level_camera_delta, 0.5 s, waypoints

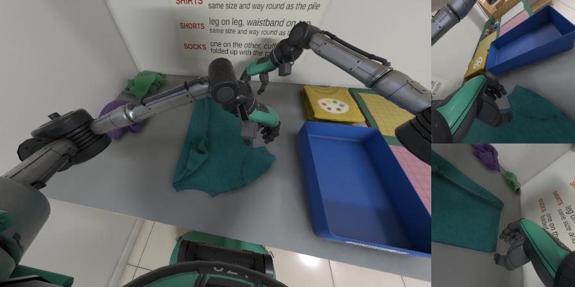R 135 346 495, 7 99 15, -91 0 41, 36, tips 15 22 124, 21 72 125, 4 73 125, -12 73 122, -27 75 109. L 112 343 248, 0 100 0, -98 0 -21, 41, tips 15 -19 124, 21 -74 126, 4 -75 125, -12 -75 122, -28 -77 109. Base. Head 9 43. Camera 428, -3 82 57, 100 3 0

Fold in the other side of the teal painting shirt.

R493506509501498500499t500500500i500500500m500500500r500500500l500500500 L540510492501500499501t500500500i500500500m500500500r500500500 B500500500 E499500
